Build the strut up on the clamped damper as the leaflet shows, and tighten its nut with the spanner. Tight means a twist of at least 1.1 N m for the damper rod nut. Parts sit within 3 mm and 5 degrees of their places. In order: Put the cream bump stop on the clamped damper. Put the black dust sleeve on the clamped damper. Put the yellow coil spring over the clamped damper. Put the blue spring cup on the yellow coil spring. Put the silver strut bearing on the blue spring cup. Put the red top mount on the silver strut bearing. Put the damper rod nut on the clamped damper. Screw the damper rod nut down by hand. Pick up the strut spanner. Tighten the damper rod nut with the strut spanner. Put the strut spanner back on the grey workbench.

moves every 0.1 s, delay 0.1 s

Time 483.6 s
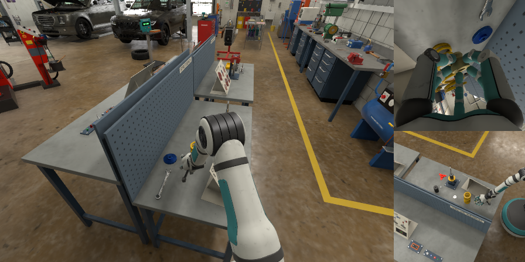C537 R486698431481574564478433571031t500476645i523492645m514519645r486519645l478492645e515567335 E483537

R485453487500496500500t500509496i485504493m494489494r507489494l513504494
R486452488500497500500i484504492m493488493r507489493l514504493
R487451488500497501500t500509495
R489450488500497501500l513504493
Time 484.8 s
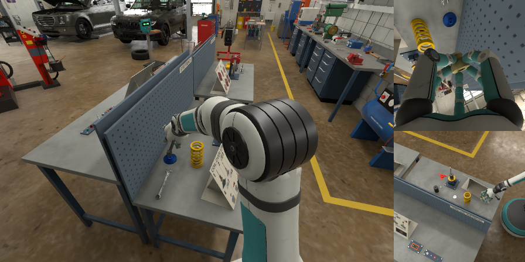C537 R471633417474575561470433568031t500477645i523492645m514519645r486519645l478492645e524539296 E483537

R498457491t500506497i488503494m496491496r505492496l509503496
R499469492t500505498i489503495m496492496r504493496l508502496
R499482494500499500500
R500492497
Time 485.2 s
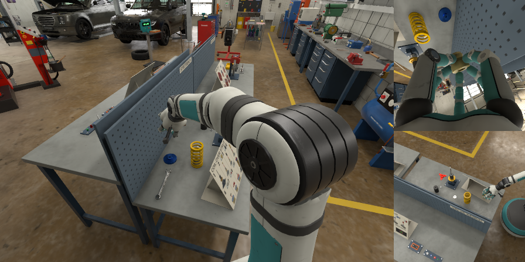C537 R469615413473575561469433568031t500477645i523492645m515519645r486519646l478493645e527536287 E483537

hold
R502499499
hold
hold
hold
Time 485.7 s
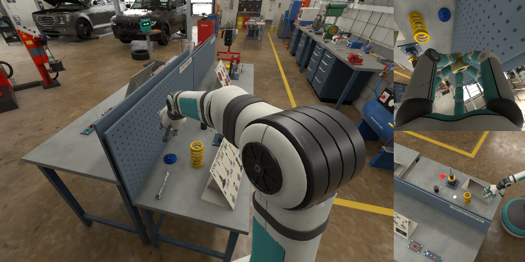C537 R469614412472575561468433568031t500477645i523492646m515519645r486519645l478492645e528536286 E483537

R502498499
R503498499
hold
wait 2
B500498501
